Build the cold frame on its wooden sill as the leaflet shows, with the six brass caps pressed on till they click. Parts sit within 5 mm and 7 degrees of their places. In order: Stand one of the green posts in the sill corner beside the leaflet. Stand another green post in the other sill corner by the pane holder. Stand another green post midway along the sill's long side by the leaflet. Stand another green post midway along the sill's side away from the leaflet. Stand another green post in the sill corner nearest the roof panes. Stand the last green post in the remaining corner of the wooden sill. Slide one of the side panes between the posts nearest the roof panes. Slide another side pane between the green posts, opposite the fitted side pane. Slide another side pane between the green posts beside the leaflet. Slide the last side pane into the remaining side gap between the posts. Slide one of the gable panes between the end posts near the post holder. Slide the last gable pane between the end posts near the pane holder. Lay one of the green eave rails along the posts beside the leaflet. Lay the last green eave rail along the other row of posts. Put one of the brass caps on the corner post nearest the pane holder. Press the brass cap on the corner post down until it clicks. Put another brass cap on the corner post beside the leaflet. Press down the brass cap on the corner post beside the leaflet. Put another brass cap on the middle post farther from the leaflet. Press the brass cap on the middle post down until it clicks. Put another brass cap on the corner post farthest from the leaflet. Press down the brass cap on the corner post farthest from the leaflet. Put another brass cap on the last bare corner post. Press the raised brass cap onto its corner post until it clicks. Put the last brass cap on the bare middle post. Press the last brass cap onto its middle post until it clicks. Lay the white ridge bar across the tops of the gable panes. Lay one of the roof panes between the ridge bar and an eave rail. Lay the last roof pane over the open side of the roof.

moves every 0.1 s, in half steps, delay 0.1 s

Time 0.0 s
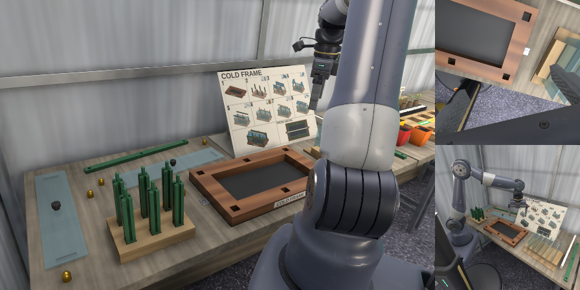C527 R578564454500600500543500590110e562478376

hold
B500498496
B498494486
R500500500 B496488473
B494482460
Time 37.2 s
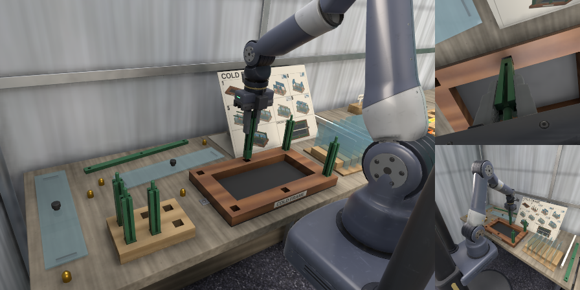C527 R533590457500600500586500551020e572480402

hold
hold
R502504501
R504512502
R504516500
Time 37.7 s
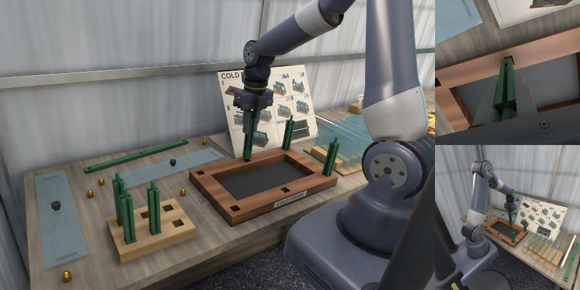C527 R533591457500600500586500551020e571481402

R503518499
R501524498
R501530498
R502528501
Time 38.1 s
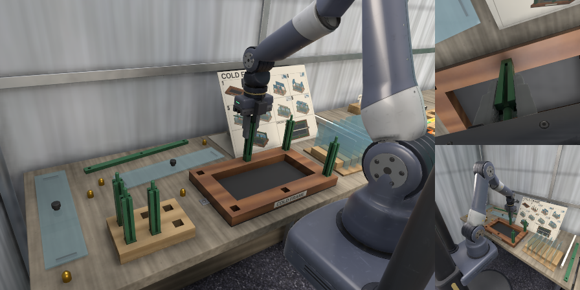C527 R533596457500600500586500551020e569482405

R502520501
R501510498
R501502498
hold
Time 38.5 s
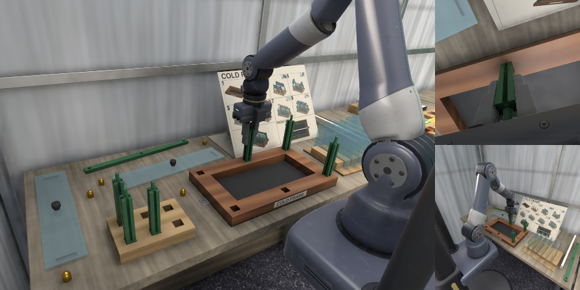C527 R533600457500600500586500551020e568483406

hold
R503500499500500500516
hold
hold
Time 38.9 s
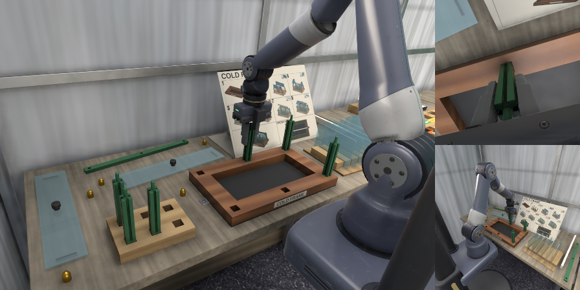C527 R534600457500600501586500551033e568483406

hold
R500494500
R500484500
R501468498
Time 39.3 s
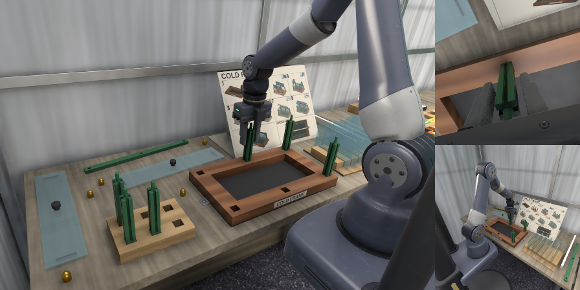C527 R533598457500600500586500551036e569483406

R503448499
R501426498
R497406492
R489396481
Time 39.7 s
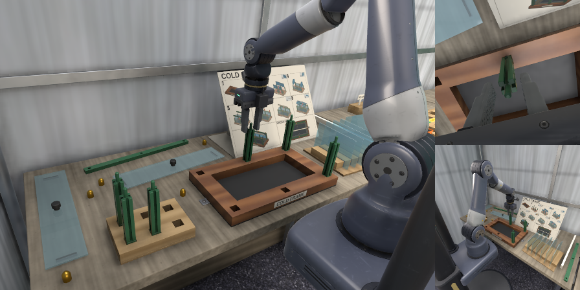C527 R533583456500600501586500551036e574479398

R479398467
R465416450
R453436433
R444462420
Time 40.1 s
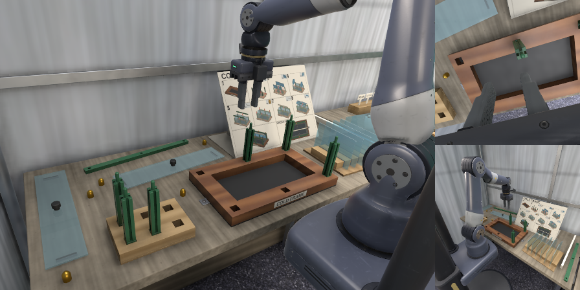C527 R526565446500600501586500551036e578475388

R438486414
R436502411
R437512412
R439518413
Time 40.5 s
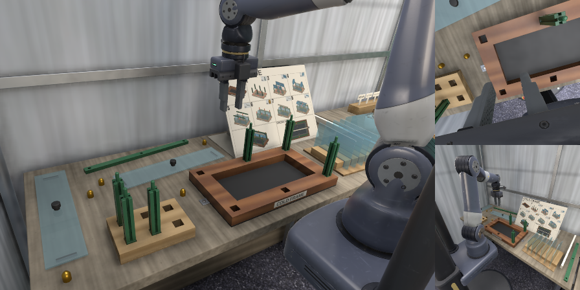C527 R512564427500600501586499551036e576474382

R439522413499502502500
R438522414
R438522414
R439520413
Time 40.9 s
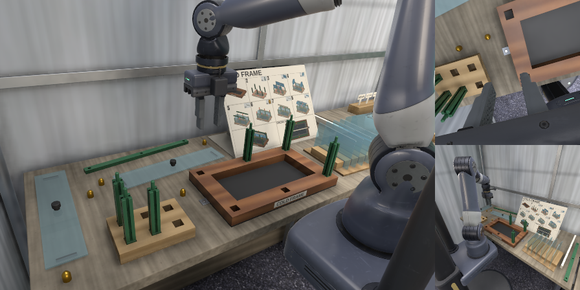C527 R497569408500600501587500550036e570476380

R438520414
R438520414
R437522412
R442524416
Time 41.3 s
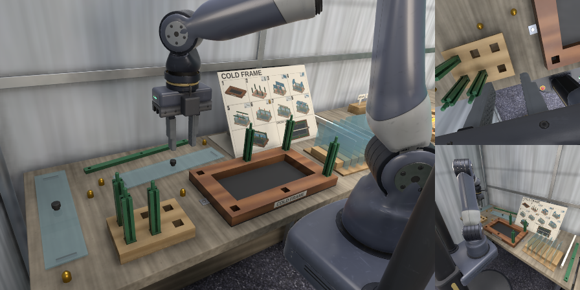C527 R483573389500600501587500550036e559479376

R451524430
R462522447
R477518466
R489512483
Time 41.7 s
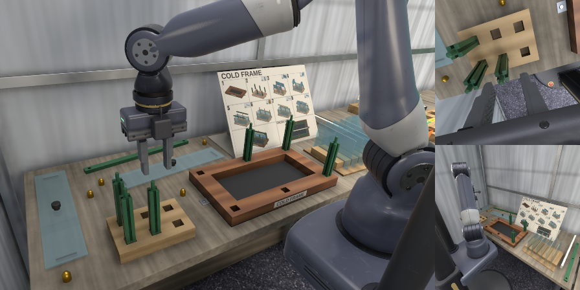C527 R474578376500600501587500550036e551483372

R496506494
hold
hold
hold
hold
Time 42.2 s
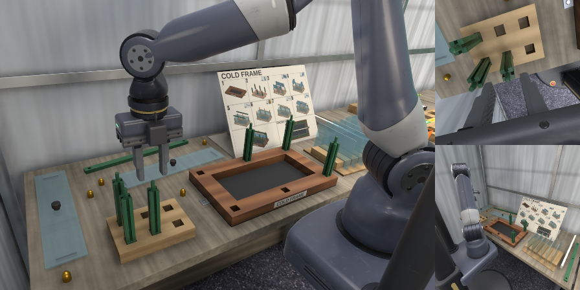C527 R474579375499600500587500550036e550483372

hold
R503498504
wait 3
R503512499
R501530498
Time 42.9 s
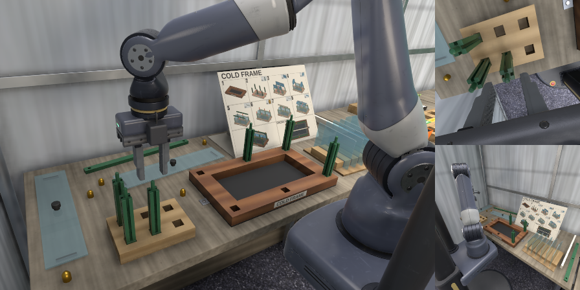C527 R474580376499600500587501550036e550483372

R501552498
R502564501500500500500
R504564502
R502552501
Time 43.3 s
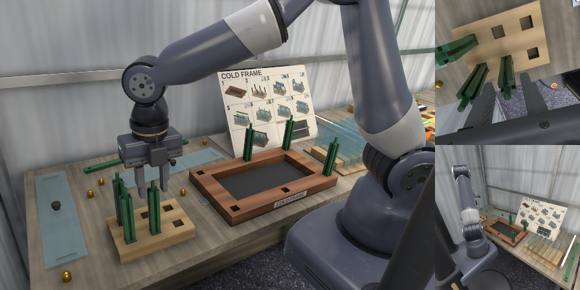C527 R474593376500600500587500550036e544487372

R502538501
R502526501
R502512501
hold
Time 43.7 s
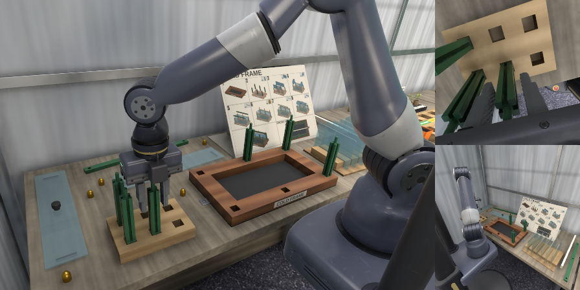C527 R474599376500600500587500550036e541489373

hold
R503498499500500500465
hold
R502500501
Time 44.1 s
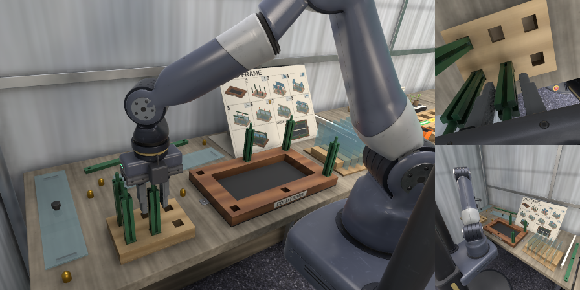C527 R474599376500600500587500550024e541489373

hold
R502500501
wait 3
R502490501
R502476501
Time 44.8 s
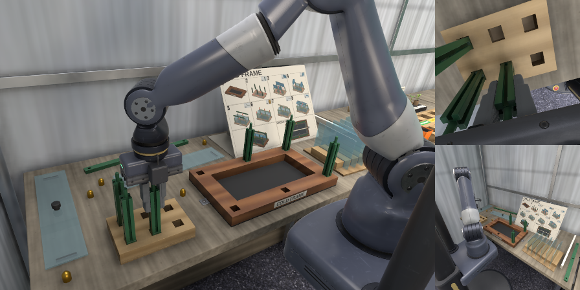C527 R474599376500600500587500550020e541489373

R502458501
R506448501
R531456514
R559470530
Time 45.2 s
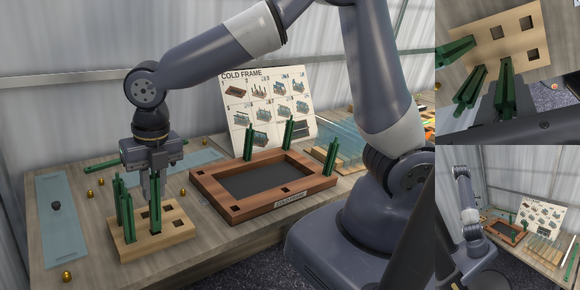C527 R476590377500600500587500550020e547485373

R581480544
R594488548
R600492551
R600496551
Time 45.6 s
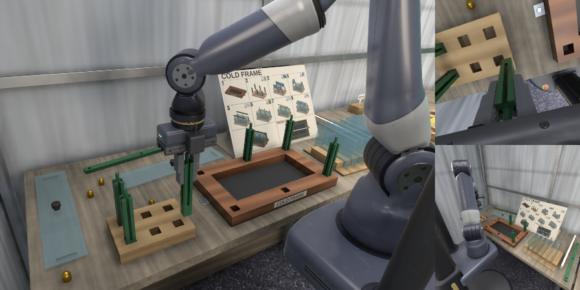C527 R495587387499600500587501550020e562478376

R601498554
R600498551
R601496552501498498500
R600496551
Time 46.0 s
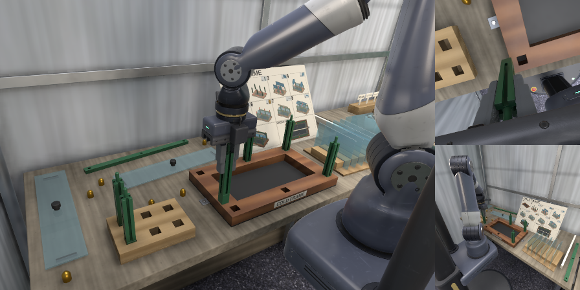C527 R517587398499600500586500550020e578474376

R599498553
R599500553
R601500554
R597502552
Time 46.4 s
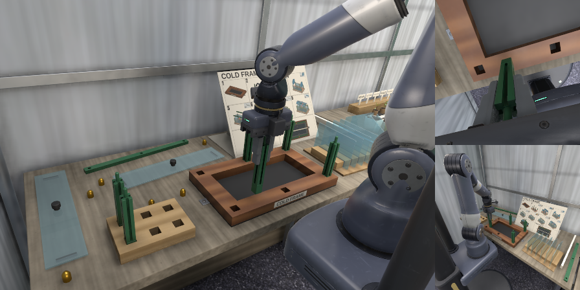C527 R539587409499600500586500551020e591472373

R587506545
R573510537
R552514529
R530516520
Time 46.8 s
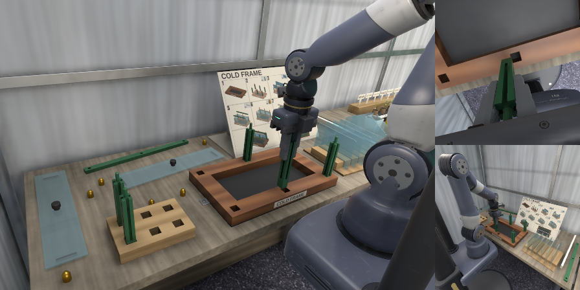C527 R555589417500600501586500550020e594472370

R513510509
hold
R502498501
hold
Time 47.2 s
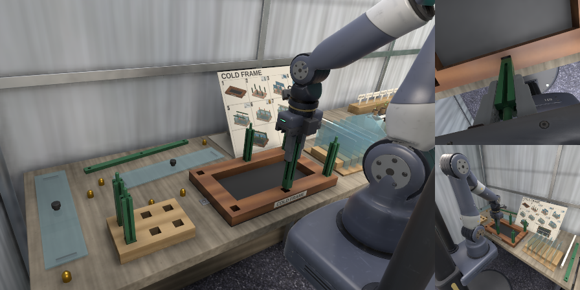C527 R557590418500600501586499551020e594472371

R501500503
R499506502
R499510502499500502500
R500514500
R502520501
